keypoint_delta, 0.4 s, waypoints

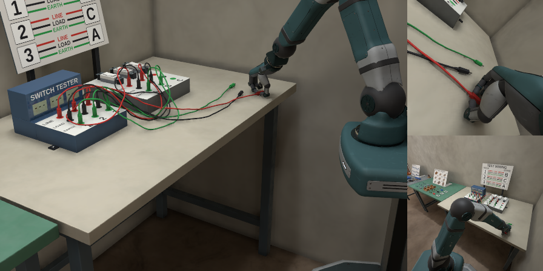R 191 671 1759, 3 100 5, -55 -2 83, 8, tips 17 25 106, 19 53 107, 6 43 74. Base. Camera 667, 0 43 90, 100 1 0

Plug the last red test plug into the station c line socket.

R500504500497500507506500493t502513496i502490494m500500497 B500500499
